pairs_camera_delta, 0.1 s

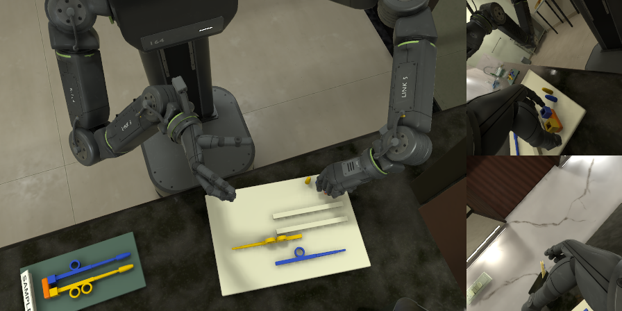R 8 17 686, 95 24 -18, -30 84 -46, 81, tips 13 -10 103, 18 89 104, 3 90 105, -11 90 102, -24 88 86. L 228 74 914, -1 59 81, 100 2 0, 37, tips 13 -5 105, 13 -73 105, 5 -37 63, -8 -34 55, -18 -33 50. Base. Camera 898, 0 -40 -91

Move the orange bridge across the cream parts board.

R: position x=+0 y=+0 z=+0 rotation rx=+0.0 ry=+0.1 rz=+0.0 | L: position x=+0 y=+0 z=+0 grip=-3 thumb thumb_x=+0 thumb_y=-2 thumb_z=-1 index index_x=+0 index_y=+5 index_z=+0 middle middle_x=+0 middle_y=+0 middle_z=+0 ring ring_x=+0 ring_y=+1 ring_z=+0 little little_x=+0 little_y=+0 little_z=+0 | base forward=+0 left=+0 turn_left=+0.0
